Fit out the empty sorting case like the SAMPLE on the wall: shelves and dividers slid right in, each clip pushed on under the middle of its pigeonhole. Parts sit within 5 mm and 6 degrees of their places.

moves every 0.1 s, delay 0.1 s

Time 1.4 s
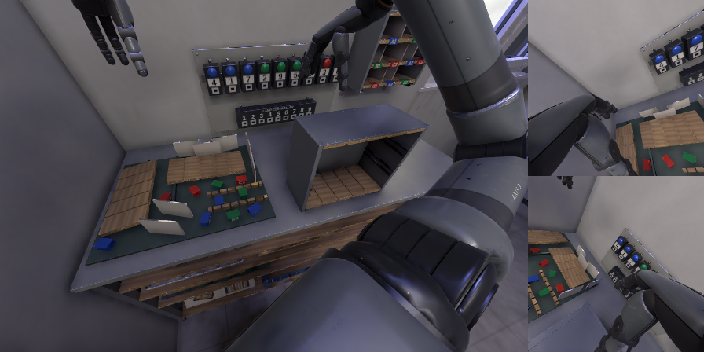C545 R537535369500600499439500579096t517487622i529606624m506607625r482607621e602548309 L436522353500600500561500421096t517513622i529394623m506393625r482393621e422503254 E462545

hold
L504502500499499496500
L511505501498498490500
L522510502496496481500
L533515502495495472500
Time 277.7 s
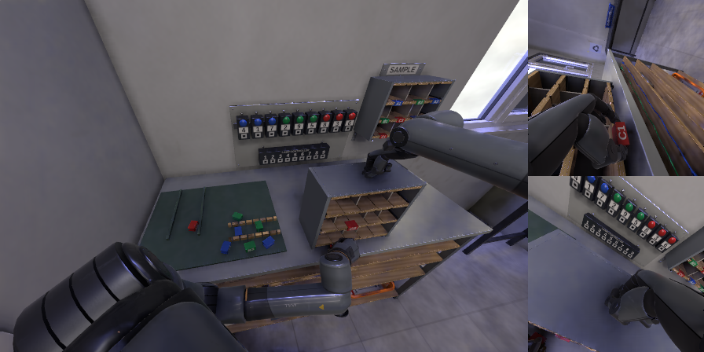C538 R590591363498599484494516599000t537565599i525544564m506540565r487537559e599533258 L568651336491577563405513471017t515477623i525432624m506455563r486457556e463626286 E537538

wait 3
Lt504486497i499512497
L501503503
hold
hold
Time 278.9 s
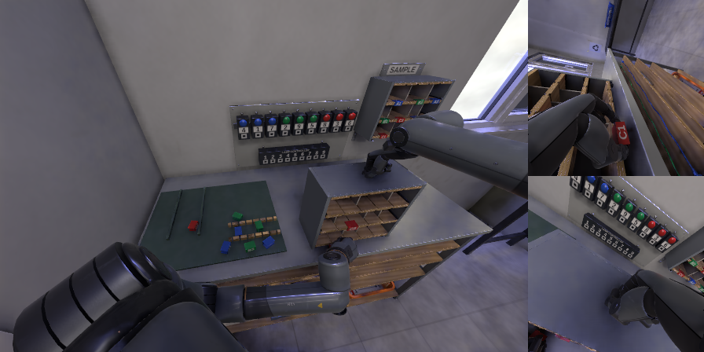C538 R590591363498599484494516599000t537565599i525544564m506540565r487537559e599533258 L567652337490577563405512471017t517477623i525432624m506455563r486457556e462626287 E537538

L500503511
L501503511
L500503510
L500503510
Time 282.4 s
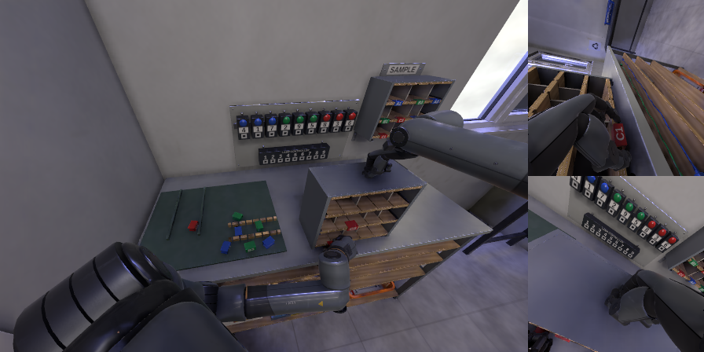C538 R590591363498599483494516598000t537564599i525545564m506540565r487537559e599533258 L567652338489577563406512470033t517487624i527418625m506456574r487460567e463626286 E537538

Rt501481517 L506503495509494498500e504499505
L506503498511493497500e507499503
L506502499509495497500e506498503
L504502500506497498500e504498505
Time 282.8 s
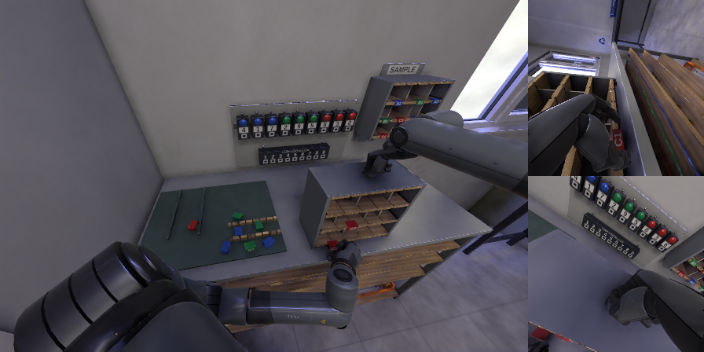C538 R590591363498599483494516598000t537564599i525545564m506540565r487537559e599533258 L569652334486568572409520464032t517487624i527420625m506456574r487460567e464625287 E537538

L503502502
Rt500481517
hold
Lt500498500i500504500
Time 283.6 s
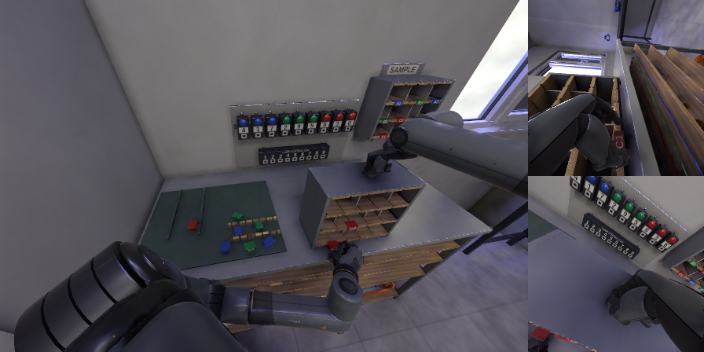C538 R590591363498599484494516598000t537565599i525545564m506540565r487537559e599533258 L569652334486564575410524463026t517483624i526425625m506456574r487460567e466625289 E537538

Lt500496500i500506500
Lt500496500i500506500
Rt500482517 Lt500496500i500506500
Lt500496500i500506500
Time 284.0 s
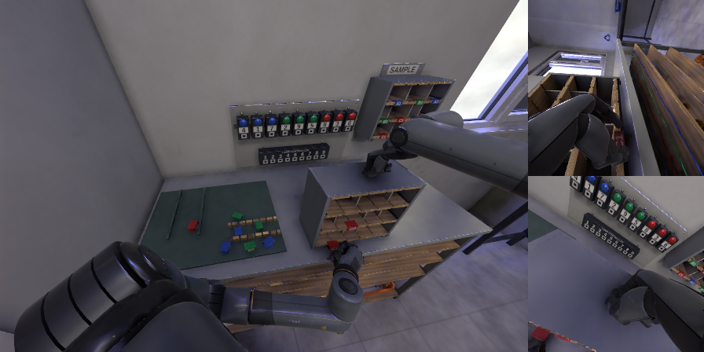C538 R590591363498599484494516598000t537565599i525545564m506540565r487537559e599533258 L569652334486564575410524463017t517479624i525434625m506456574r487460567e466625289 E537538

Lt500495500i500506500
Lt500495500i500506500
Lt500495500i500506500
Lt500495500
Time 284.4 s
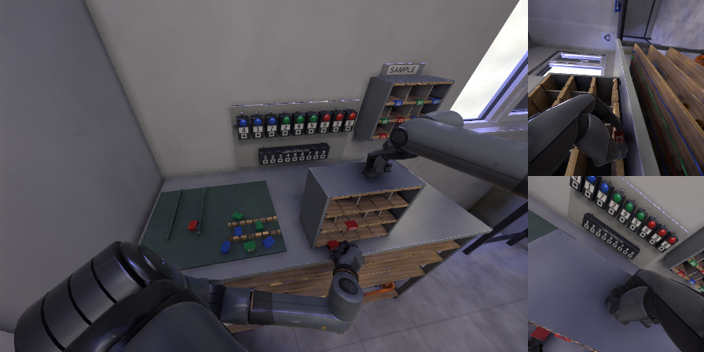C538 R590591363498599484494516599000t537565599i525545564m506540565r487537559e599533258 L569652334486564575410524463008t517473624i525441625m506456574r487460567e466625289 E537538

Lt500495500
Lt500495500
Rt500481516 Lt500495500
Lt500498499i500501499
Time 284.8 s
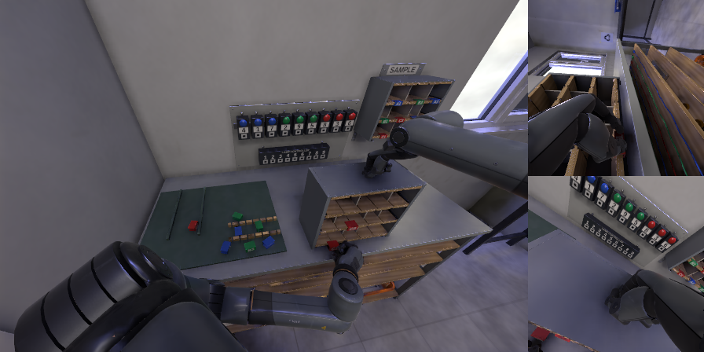C538 R590591363498599484494516599000t537565599i525545564m506540565r487537559e599533258 L569652334486564575410524463001t517467624i524443625m506456574r487460567e466625289 E537538

Lt500495499i500505498r500500499
Lt500497500i500500499r500500501
L501503505i500499500r500500501
L500503508
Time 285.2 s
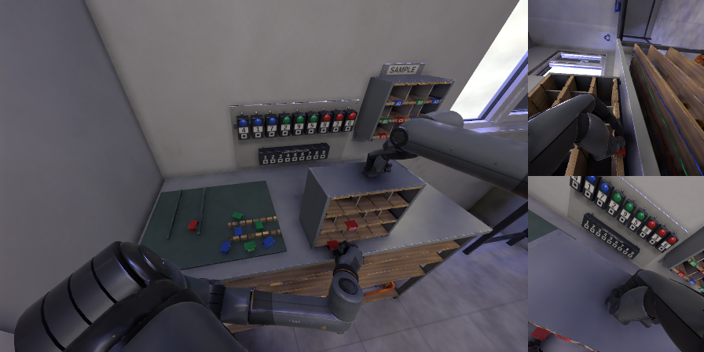C538 R590591363498599484494516599000t537565599i525545564m506540565r487537559e599533258 L569652334486564575410524463000t517464624i524445624m506456574r487460567e465625289 E537538

L500502511i500499501
L500502513r500500499
L500502516t499500500
L498503519t498500500
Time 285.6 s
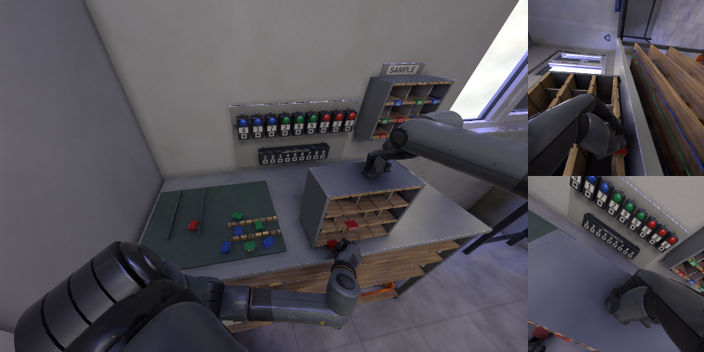C538 R589591363498599484494516599000t537565599i525545564m506540565r487537559e598534258 L569652337486565575410524463000t519464624i524446624m506456574r487460567e465625290 E537538

Rt501480517i500500499 L497504520500499501500i500497501
L497504520t496500499i500495501
L498503518t495500499
L498503515i500495502
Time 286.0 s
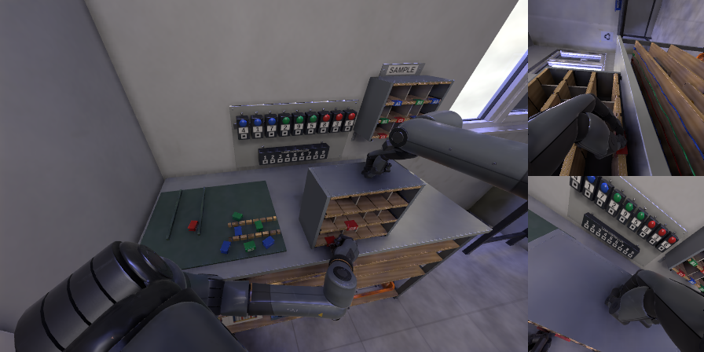C538 R589591363498599484494516599000t537565599i525545564m506540565r487537559e598534258 L568652341486565575410524463000t519464624i524446624m506456574r487460566e465624291 E537538

R502526497 L498504515
Rt500479517 Lt497495499i500499500
Ri500500499 Lt499489497i500505498m500500497r500500497
R502527498t500478518i500500499 Lt499486496i499508497
Ri500500499 Lm500500497r500500497
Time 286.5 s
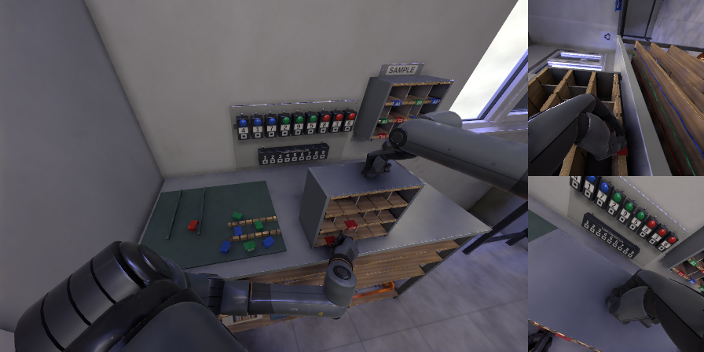C538 R589591363498599484495516599000t537566598i525546563m506540565r487537559e598534259 L568652341486565575410524463000t520465624i524448623m506456574r487460566e465624292 E537538

R502528500i500499500 Lt497488496i500505498m500500497r500500497
R502528502t500477518 L499505514t497490497i500502499m500500497r500500497
R502528502 Lt496493498i500500499m500500497r500500497
Lt496495499i500498501m500500497r500500497
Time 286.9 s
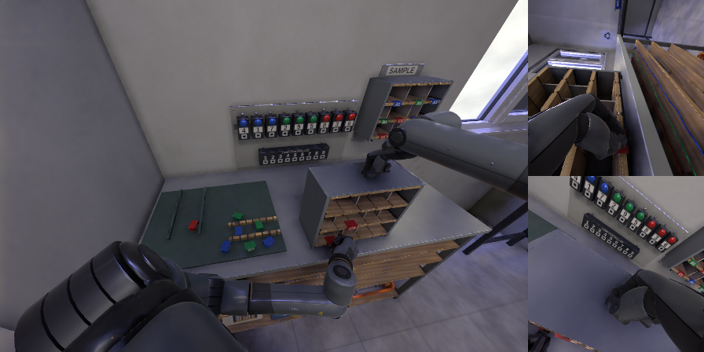C538 R590591364498599484494516599000t537565599i525546564m506540565r487537559e598534260 L568651342486565575410524462000t521463623i524451623m506456569r487460561e465624293 E537538

Lt496496499i500498501r500499498
Rt500479517 Lt496495499i500499501r500498500
hold
Lt496496499i500497501m500500501r500500501
Rt500480517 Lt496497499i500496501m500500502r500501502
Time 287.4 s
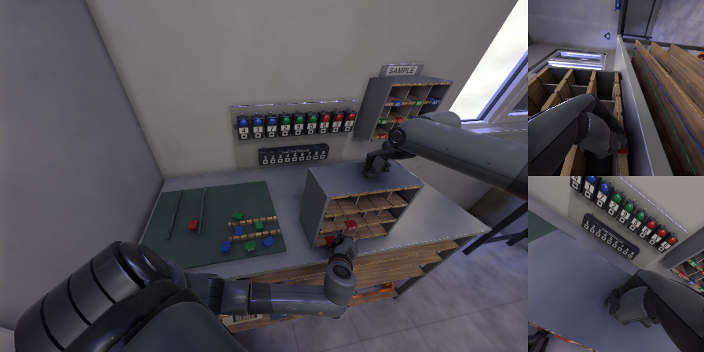C538 R590591364498599484494516599000t537564599i525545564m506540565r487537559e598534260 L568651342486565575410524462000t521463624i524450623m506456567r487458560e465624293 E537538

Lt496498499m500500503r500501502
Lm500500503r500500503
L499505515t496499500i501496502m500500503
Rt500481517i500499500 L498505516t496496499i500498501
L498505517t496494498i500500501m500500499r500500499
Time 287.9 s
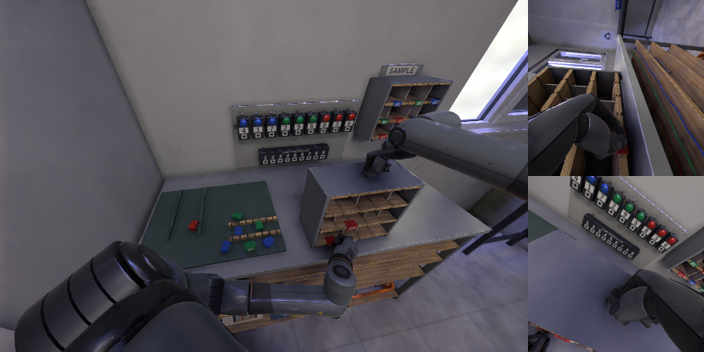C538 R590591364498599484494516599000t537564599i525545564m506540565r487537559e598534260 L568651342486565575410524462000t521464624i524450623m506456571r487459563e465624293 E537538

L498506518t496495498i500499500m500500497r500500498
Lt496496499i500497501m500500498
Lt496496499
Lt496495499m500500501r500500501
Lt496494499i500498501r500500501
L498505516t496495499m500500499r500500499
L499503510m500500499r500500499
L500500502t495497499i500497501
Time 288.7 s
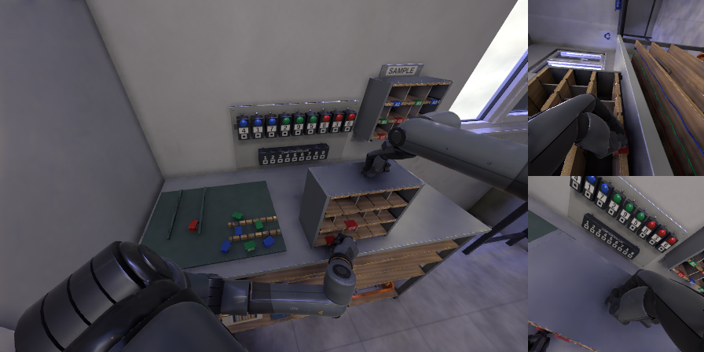C538 R590591364498599484494516599000t537565599i525545564m506540565r487537559e598534260 L568651342486565575410523462000t521463624i524450623m506456569r487459561e465624293 E537538

L501496486503501501500t496498499i500497501m500500501r500500501
R502528500t499482516i500499500 L500496470505502501500t497500500i500498501m500500502
Rt499484515i500498500 L493500462510503501500t500507500i501492501m500500503r500501502e487503491
R501527500 L484505462515505502500t500517501i502483501m500500504r500501504e477501496
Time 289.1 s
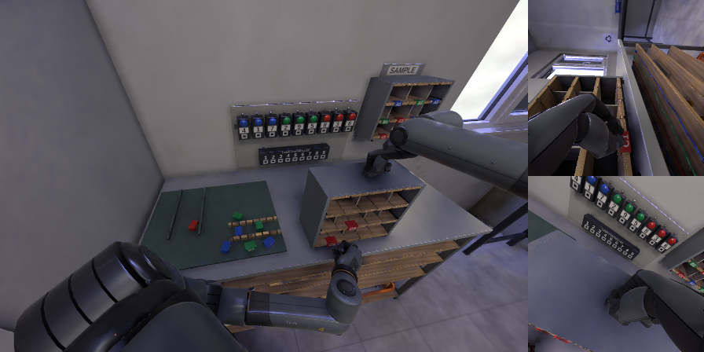C538 R590591364498599484494516599000t537563600i525544564m506540565r487537559e598534259 L567648331487560579410525465000t517462623i524446624m506456570r487459562e464625289 E537538

R502527500 L472514468522508502500t500522500i502478500m500500504r500501505
Rt499485515i500499500 L461520474526511502500m500500503
Rt499485514 L451521482524516501500
Rt499486514i500499500 L447517491517520499500t500504500
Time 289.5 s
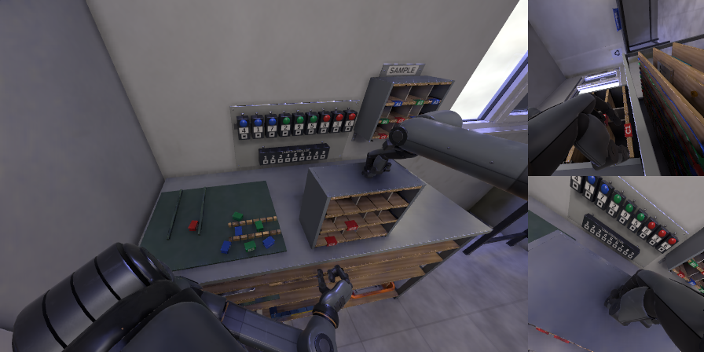C538 R590591364498599484494516599000t536563600i525543564m506540565r487537559e598534259 L550653316502526597406532493027t517483623i526424625m506456574r487460567e444622292 E537538

R502527500 L450508501503524496500
Ri500499500 L456497510489525496500
Rt500487514 L458489519480520498500e449432543
Rt500487513 L457485525476511500500e457428533
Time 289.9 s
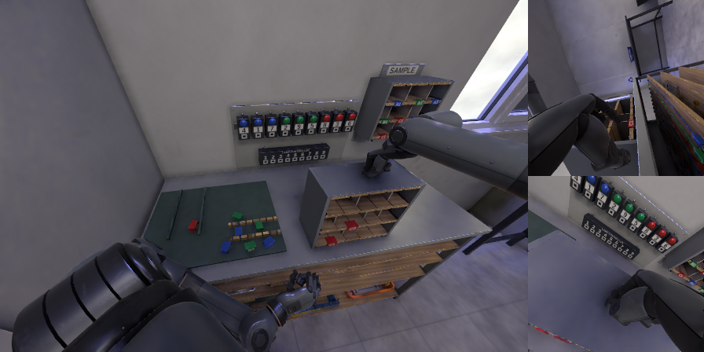C538 R590591364498599484494516599000t536563601i525543564m506540565r487537559e598534259 L533653316532529590410538520029t517485624i526423625m506456574r487460567e425608305 E537538

Rt500488513 L456485530477498503500e465435518
L455487531480488507500
L455489533483481510500
Rt500489513 L457492533486476511500
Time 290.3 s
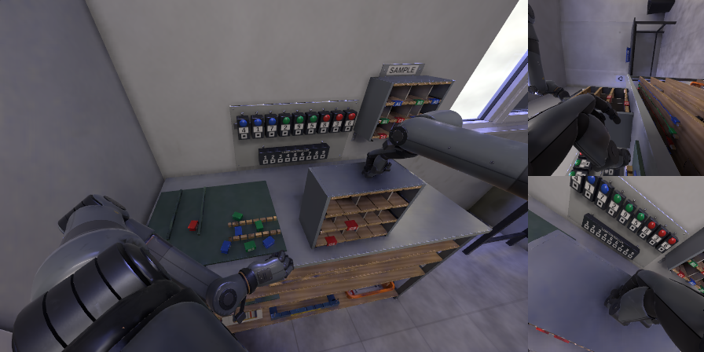C538 R590591364498599484494516599000t537563600i525543564m506540565r487537559e598534259 L512646327525558577407537502029t517485624i526423625m506456575r487460567e409579314 E537538

L458494533489474512500
Rt500489512 L462495531491475513500
Rt500489512 L472498524493480511500
L483500517495487508500
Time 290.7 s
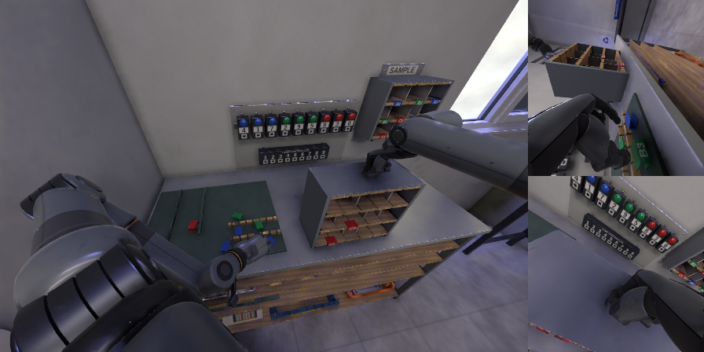C538 R590591364498599484494516599000t537564600i525543564m506540565r487537559e598534259 L492643338487572568409518464029t517485624i526423625m506456575r487460567e404563313 E537538

Rt500490512 L492501511498493504500
hold
hold
hold
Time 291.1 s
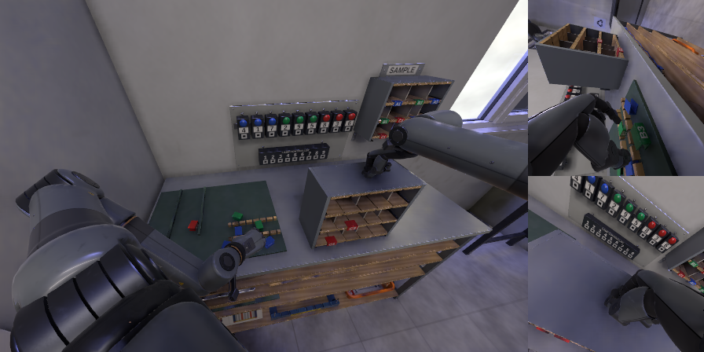C538 R590591364498599484494516598000t537564600i525543564m506540565r487537559e598534259 L488643340478573565411513455029t517485624i526423625m506456575r487460567e404561314 E537538

Rt500491512
Rt500490512 L503503505
Rt500491512 L503503506
L503502506
hold
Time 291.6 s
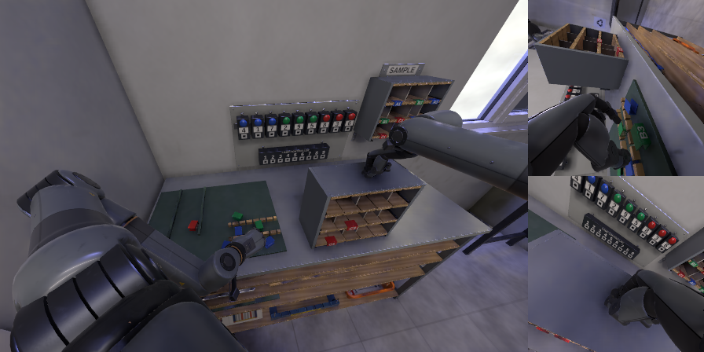C538 R590591364498599484494516598000t537564600i525543564m506540565r487537559e598534259 L488643340478573565411513455029t517485624i526423625m506456575r487460567e404562314 E537538

hold
hold
L504503502e501501502
L505503498e501503502
L505502496498500500500
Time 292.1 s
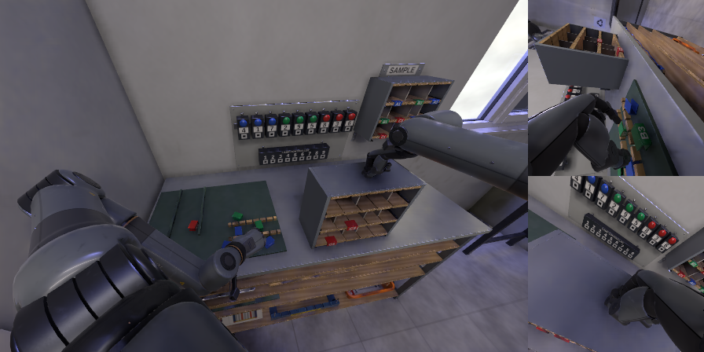C538 R590591364498599484494516598000t537564600i525543564m506540565r487537559e598534259 L489643340478573565411513455029t517485624i526423625m506456575r487460567e404562314 E537538

Ri500500501 L504502497
Ri500500501 L502503500
Ri500501500
Ri500499500
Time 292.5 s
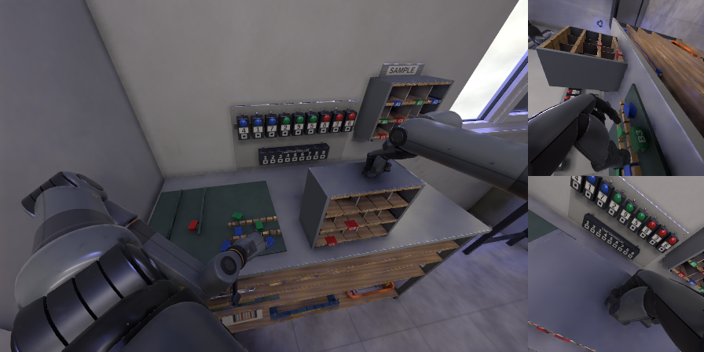C538 R590591364498599484494516598000t537564600i525543564m506540565r487537559e598534259 L489643337478573564411512455029t517485624i526423625m506456575r487460567e405563314 E537538

Rt500491512i500499500
Ri500499500
L503506504
L502510504499501500500
L501514506
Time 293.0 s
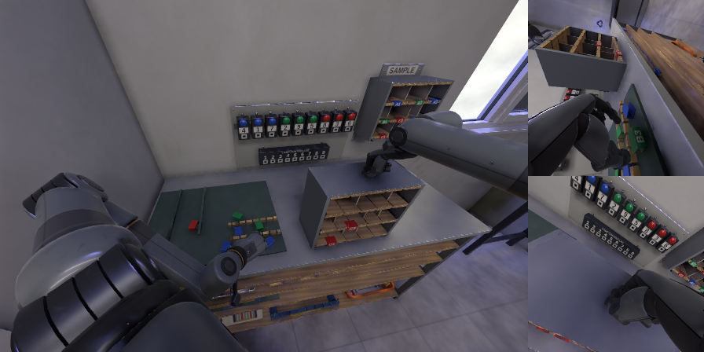C538 R590591364498599484494516599000t537565600i525544564m506540565r487537559e598534259 L490645337478574564411513456029t517485624i526423625m506456575r487460567e405564314 E537538

L501517508500501500500
Ri500501500 L501518509
Ri500501500 L500517509
L501513508
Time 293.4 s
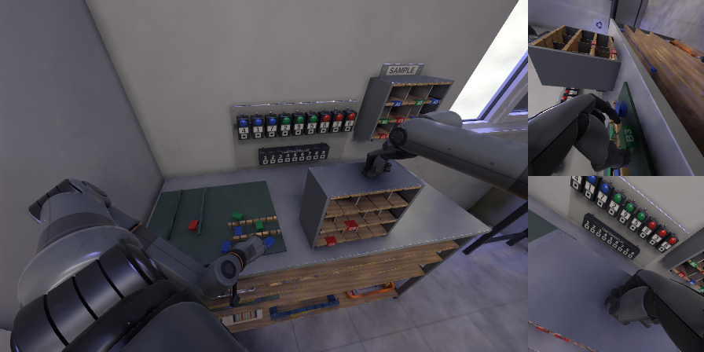C538 R590591364498599484494516599000t537565600i525544564m506540565r487537559e598534259 L489650339479573565411513457029t517485624i526423625m506456575r487460567e405567314 E537538

Ri500499501 L501510507
L501506506
hold
Ri500500499 L502503505
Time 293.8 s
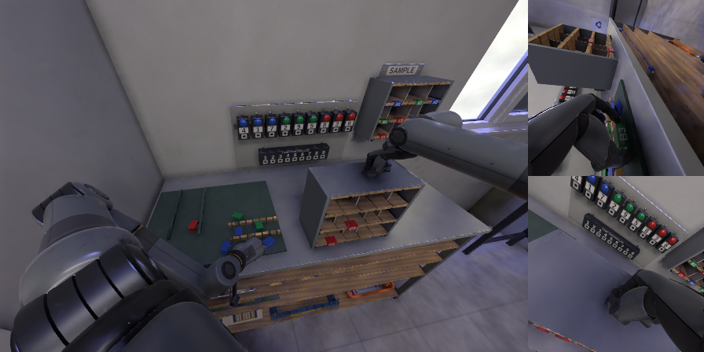C538 R590591364498599484494516599000t537565599i525544564m506540565r487537559e598534259 L488653340479573565411513457029t517485624i526423625m506456575r487460567e405569313 E537538

Ri500500499 Lt500496500i500502500
Rt499490512 Lt500494500i500504500
Lt500494500
Lt500495500i500504500
Lt500496500i500504500
